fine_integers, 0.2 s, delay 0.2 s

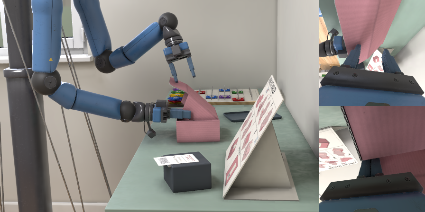R 500 -93 107, 100 -1 -6, 1 100 3, 6. L 491 10 228, 27 -34 -90, 96 3 27, 57. Base. Camera 530 -1939 517, -7 98 -20, 100 6 -4
50002,-9305,10720,347,16313,197,635,49131,1044,22846,19254,18833,-698,5695,0,0,0

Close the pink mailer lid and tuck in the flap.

50166,-9293,10855,375,16315,185,395,49757,1041,17903,19715,19612,-2069,5729,6,-16,-1
